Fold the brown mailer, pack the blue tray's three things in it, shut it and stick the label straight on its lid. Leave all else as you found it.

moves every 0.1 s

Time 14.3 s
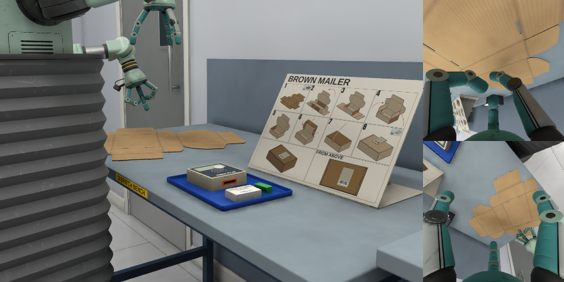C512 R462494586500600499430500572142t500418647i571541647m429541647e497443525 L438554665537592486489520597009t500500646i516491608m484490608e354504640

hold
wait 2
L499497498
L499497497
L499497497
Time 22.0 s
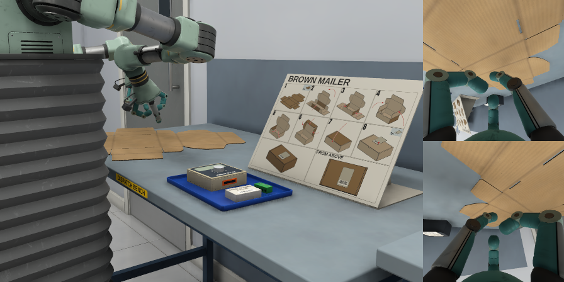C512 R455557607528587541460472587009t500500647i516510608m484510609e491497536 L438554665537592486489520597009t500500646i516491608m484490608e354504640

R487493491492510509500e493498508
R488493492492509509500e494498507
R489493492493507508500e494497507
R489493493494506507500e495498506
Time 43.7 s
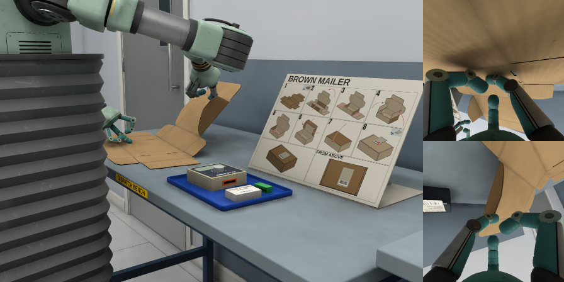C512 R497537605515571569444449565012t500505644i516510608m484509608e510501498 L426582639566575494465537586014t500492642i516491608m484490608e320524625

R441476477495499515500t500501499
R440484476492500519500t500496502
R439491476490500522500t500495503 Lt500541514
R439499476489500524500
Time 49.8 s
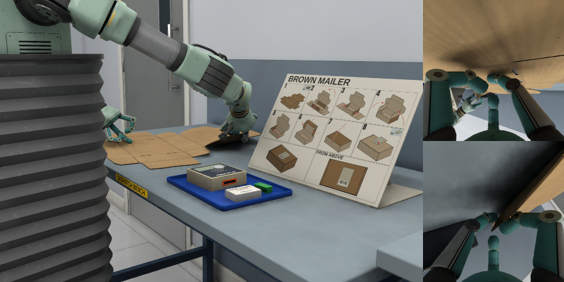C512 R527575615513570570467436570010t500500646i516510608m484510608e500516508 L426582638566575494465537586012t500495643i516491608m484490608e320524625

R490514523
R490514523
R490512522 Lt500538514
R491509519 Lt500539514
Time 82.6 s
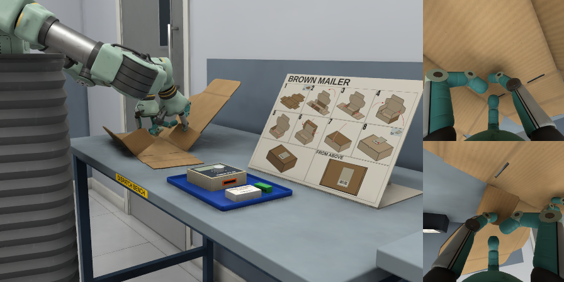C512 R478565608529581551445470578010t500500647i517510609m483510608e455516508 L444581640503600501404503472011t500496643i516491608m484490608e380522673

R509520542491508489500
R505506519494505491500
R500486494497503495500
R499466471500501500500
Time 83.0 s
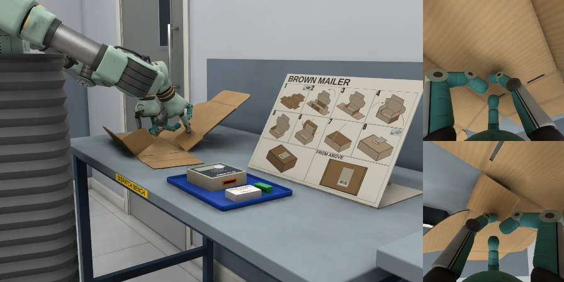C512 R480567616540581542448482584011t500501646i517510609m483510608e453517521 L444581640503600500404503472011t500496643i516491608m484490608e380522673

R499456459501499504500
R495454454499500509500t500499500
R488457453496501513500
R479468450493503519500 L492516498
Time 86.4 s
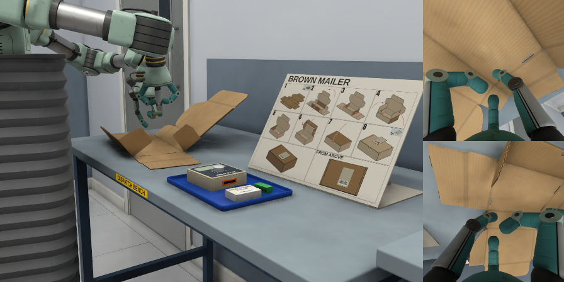C512 R459549593503598518492482598010t500500647i517510609m483510608e464493509 L442563641506600500401506490011t500504649i516491608m484490608e381512679

R471501563490533505500 L479459511500533492500t500494497e475487519
R474509554492530504500 L478470517500534493500
R480522540494523503500 L478478522501534493500
R487536524496514502500 L478484525501535493500
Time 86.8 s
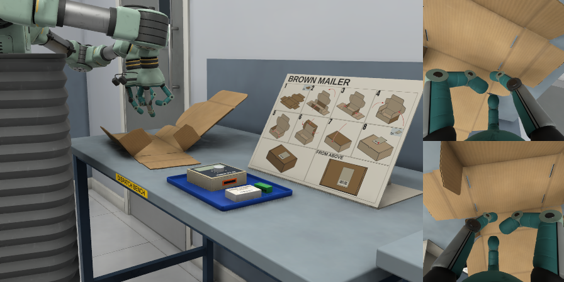C512 R451553609502600508523492597010t500500647i517510609m483510608e460488533 L436554647514599497405514527009t500500647i516491608m484490608e372508685

R493545511 L478488526501535494500
R497550503 L479490528501535494500
R499551500501501500500 L479491529501535494500e459498511
R499549499 L478492529500535493500e458497510
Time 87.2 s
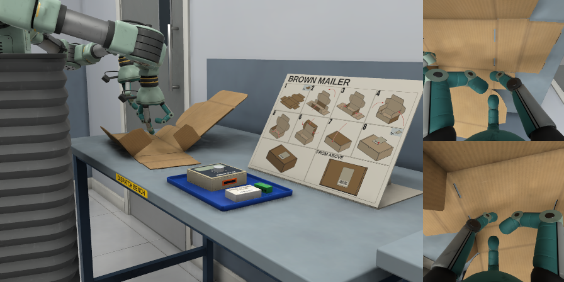C512 R450569611502600506527493596010t500500647i517510609m483510608e456498538 L429551656519598492423520561009t500500647i516491608m484490608e358507690

R499544499 L475493528500536494500e458495509
R499535498 L468498521500533495500e456493508
R499525497 L458506508499528497500e454492506
R499518496 L449515493498520499500
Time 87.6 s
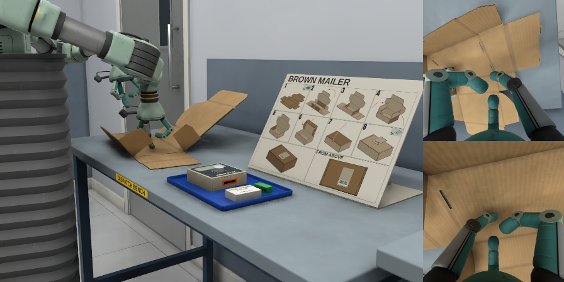C512 R450581611502600507527493596011t500501647i517510609m483510608e453507538 L419551662519597484449524583009t500500647i516491608m484490608e344504693

R498513495 L444521481498513501500
R499512495 L442524474497509503500
R499514496t500496502 L442526472497506504500
R499516497t500493504 L443527472497505504500
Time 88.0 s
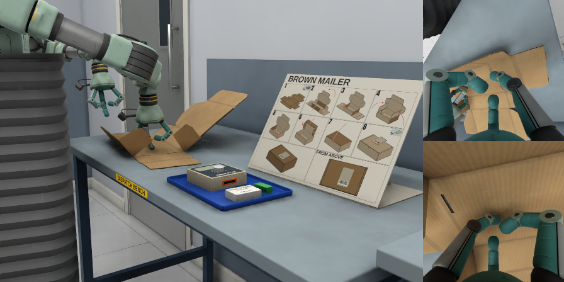C512 R450582610502600508527492596015t500507642i517510609m483510608e452509537 L400559654515597480457525587009t500500647i516491608m484490608e329500694

R499518497 L443528472497505504500
R499517497 L452523476497504504500
Rt500488508 L469514484
Rt500486510
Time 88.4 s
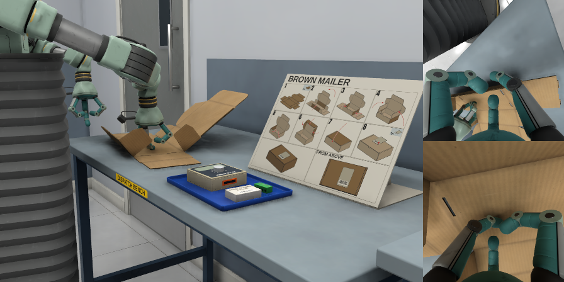C512 R449584609503600509527491596018t500512637i517510609m483510608e452510536 L386566647511597477460526588009t500500647i516491608m484490608e320495694

Rt500484512
Rt500482513 L499500499
Rt500480514
Rt500478515
R500513500t500476516 L507506504500501500500
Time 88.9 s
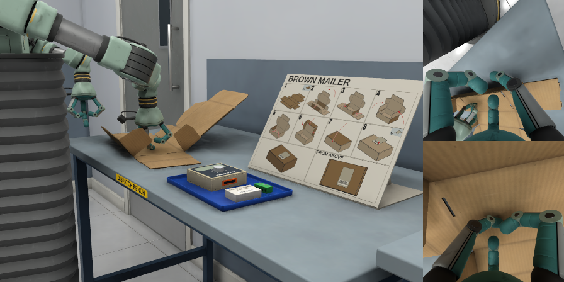C512 R449584609503600509527491596018t500511637i517510609m483510608e452510536 L385566646511597477460526588009t500500647i516491608m484490608e320495694

R500514499t500474516 L518517512
R500516499t500473517 L529522519501501500500
Rt500471517 L536517523502501501500
Rt500469517 L540505522504500502500e529531494
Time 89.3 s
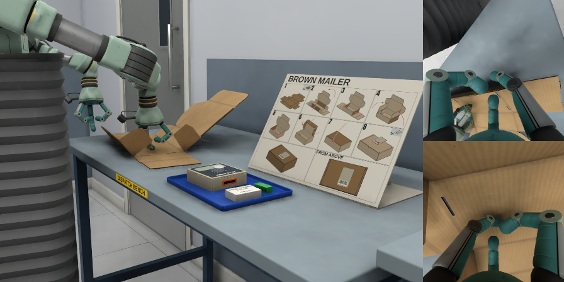C512 R450583610503599510527490596017t500510639i517510609m483510608e452510536 L392572651510597477461525589009t500500647i516491608m484490608e324502692

R499517498t500469517 L543492519505500502500
Rt500468517 L544484512506500502500
Rt500467517 L544479503505500502500
Rt500464517 L540479490
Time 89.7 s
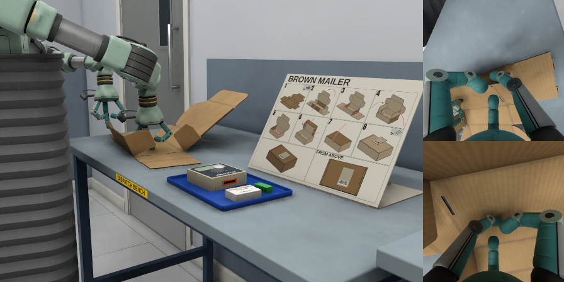C512 R450583610503599510527490596017t500510640i517510609m483510608e452510535 L405569656508598482460519590009t500501647i516491608m484490608e336510691

Rt500463516 L533480477502500501500t500499499
R499519497t500462516 L523484465
Rt500461516 L514490457t500497498
Rt500461516 L504498453
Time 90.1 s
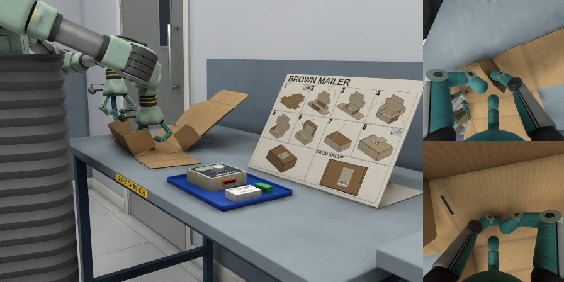C512 R450583610503599510527489596015t500508641i517510609m483510608e452510536 L414564647507598484460518590010t500502648i516491608m484490608e349513689

Rt500461516 L497506453t500496498e520519486
Rt500460516 L492514455t500496498
Rt500460516 L489522458500500500500t500496498
Rt500459516 L491515473
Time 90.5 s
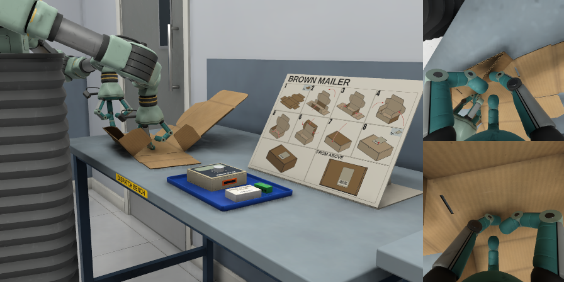C512 R450582610503599510527489596015t500507641i517510609m483510608e452510536 L412567633507598484460517590009t500499646i516491608m484490608e354519685

Rt500458516 L497495497
L501473521
L503457537
L506453545499501498500t500501501
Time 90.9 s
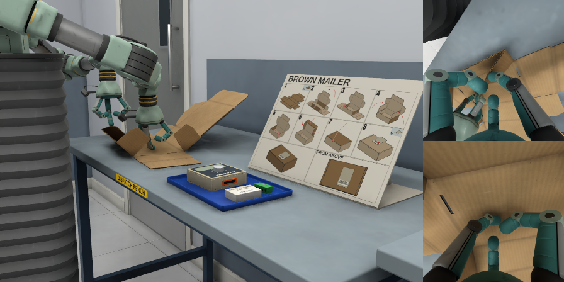C512 R450582610503599510527489596015t500507641i517510609m483510608e452510536 L411564633507598484460517590010t500498645i516491608m484490608e353515687

L512456549496501494500t500502501e476467519
L520468553493501488500
Rt500458516 L528482557491502483500
L533494561490502479500
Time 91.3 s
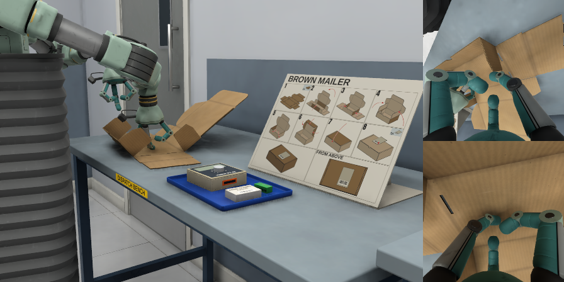C512 R450582610503599510527489596015t500507641i517510609m483510608e452510536 L417551651517596478463527589009t500499646i516491608m484490608e344507692

L536500565489503477500
L538508564489503477500e482518492
L540518560489503478500
L543528553490504480500
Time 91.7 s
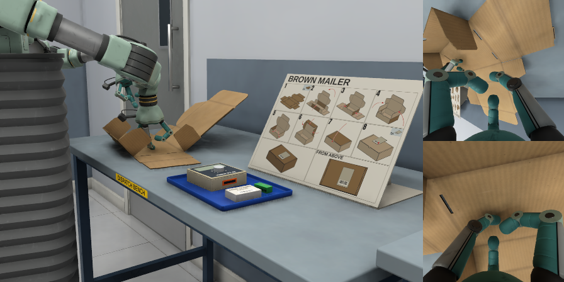C512 R450582611503599510527489596015t500507642i517510609m483510608e452510536 L429552671538586465475545586009t500500646i516491608m484490608e338511691

Rt500459515 L545536548490504482500
L544538543490505484500
L541538537491504486500
L538536531492504487500
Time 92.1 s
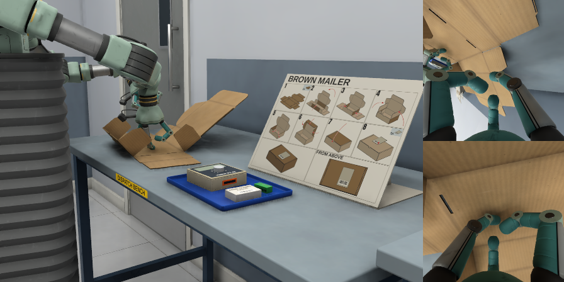C512 R450582611503599510527489596014t500506642i517510609m483510608e452510536 L443563686550573454489558580009t500500646i516491608m484490608e350522684

L534537520495503490500
L530538509497502494500
L527536494499501497500
L524530483500501499500
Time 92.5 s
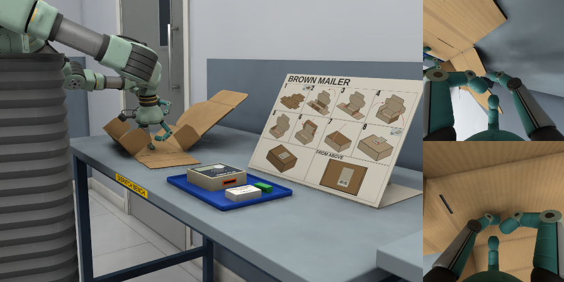C512 R450582611503599510527489596014t500506642i517510609m483510608e452510536 L453575691555566449496563577009t500500646i516491608m484490608e366525678

L516515474501500499500
L507500469503499498500
L492484470505499496500
Rt500459516 L480474473507498495500
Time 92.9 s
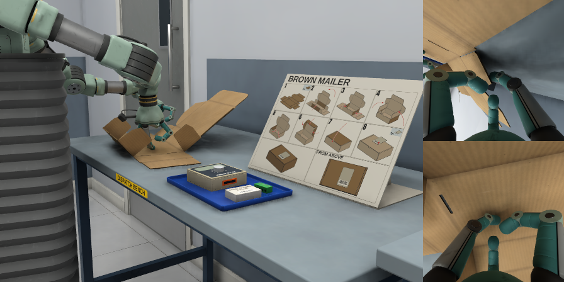C512 R450582611503599510527489596014t500506642i517510609m483510608e452510536 L456577682557566450497562579009t500500646i516491608m484490608e364529675

L475468473509497496500
L477467468510496499500
Rt500459515 L490469461513493502500
L504474455516491505500e491496504
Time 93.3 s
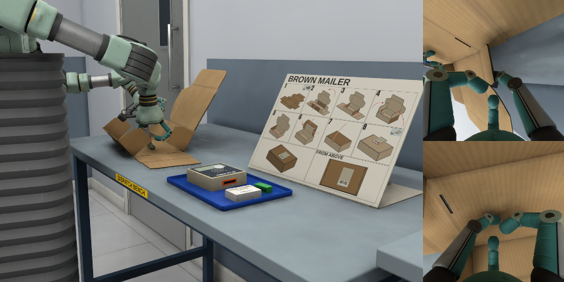C512 R450582611503599510527489596014t500506642i517510609m483510608e452510536 L449568674560570461494552585010t500501647i516491608m484490608e346530679

L519483454518490507500e516502496
L529492456518489507500e536509488
Rt500458516 L536503462517489506500t500497499e545515479
L539514463516490504500t500494498i502501500
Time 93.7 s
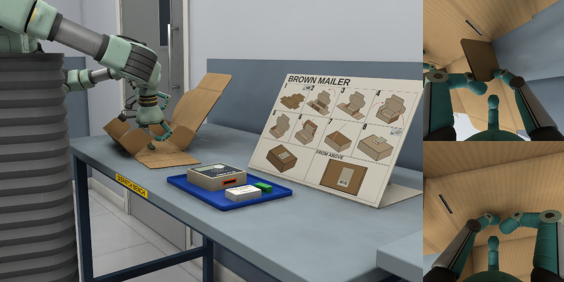C512 R450582611503599510527490596014t500506641i517510609m483510608e452510536 L455564663558580484480533592015t500510650i513488608m484490608e353531677

Rt500458516 L539527463515492501500
L535536465513494499500i506504501
Rt500458515 L520525476t500483494i508506502
L504494501t500487494
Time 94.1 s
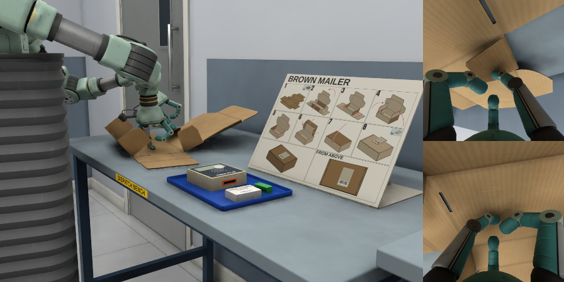C512 R450582610503599510527489596014t500505642i517510609m483510608e452510536 L466572653557582501471519594010t500502648i517490608m484490608e365538666

L486465521500501499500t500490494i500501500
L477452531497502501500i499499500
L469452531495502505500t500498499
L462458527495501509500t500505503
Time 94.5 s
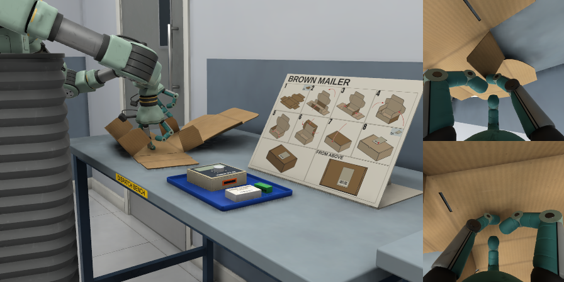C512 R450582610503599510527490596013t500505642i517510609m483510608e452510536 L460560661557582500472520594014t500493643i517491608m484490608e361531675

L452474523495500515500t500507504e478464533
L443491521494499520500
L437503521493499523500
L437508520493499524500
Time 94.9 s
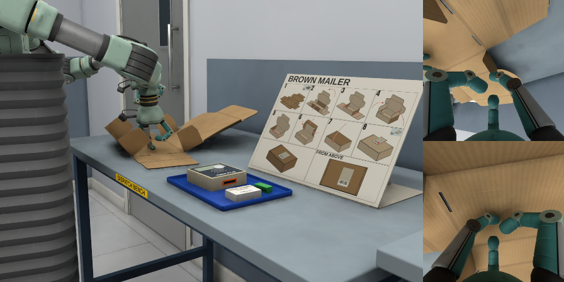C512 R450582610503599510527490596013t500505642i517510609m483510608e452510536 L443554668542591495468520593010t500499646i517490608m484490608e353519685

L452507515494500518500
L472505509
L488502503498500506500
L497501501
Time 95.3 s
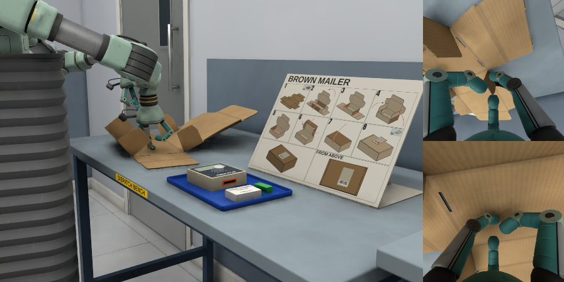C512 R450582610503599510527490596013t500505642i517510609m483510608e452510536 L430556672527596490465519592009t500500647i517490608m484490608e347513689

hold
hold
L500500500500500500500
hold
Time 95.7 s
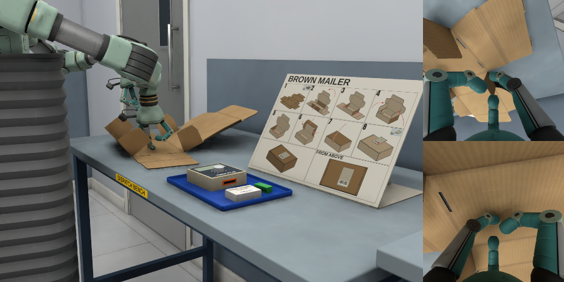C512 R450582610503599510527490596013t500505642i517510609m483510608e452510536 L430556672526596490464519591009t500500647i517490608m484490608e347513689

L491501503499500503500
L472505509497499510500
L463507512496499514500
L469505510
